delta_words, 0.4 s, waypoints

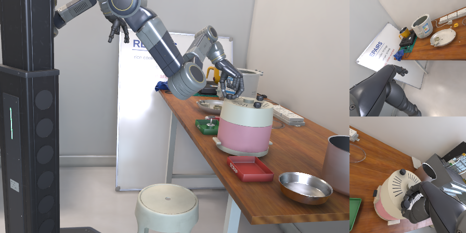R 235 252 1234, 0 100 0, 96 0 -29, 19, tips 15 31 124, 24 65 125, 6 64 125, -10 40 64, -21 39 58. L -265 112 1634, 0 100 0, -55 0 -83, 96, tips 15 12 123, 23 -106 124, 6 -106 125, -10 -40 66, -21 -39 60. Base. Camera 460, 2 28 96, 100 -9 0

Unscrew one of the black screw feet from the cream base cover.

R near 1 ccw 32 close 16t502516495i499491498m499492498r500500495l500500496 L right 0t500500500i500500500m500500500r500500500l500500500 B500500500
